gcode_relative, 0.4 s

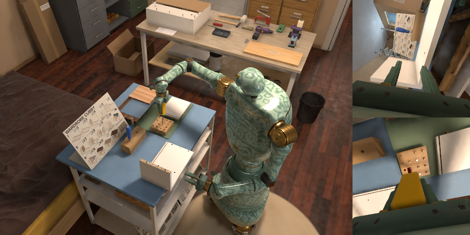R 420 -454 202, 0 0 -100, -87 -49 0, 42. L 518 -7 57, 50 -87 1, 3 1 -100, 44. Base. Camera 1145 877 1562, -39 -61 -69, -85 53 0

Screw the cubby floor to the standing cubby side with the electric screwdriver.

T1 G91 G1 X0.5 Y0.2 Z-2.2 A0.0 B-0.1 C0.5 S1.4
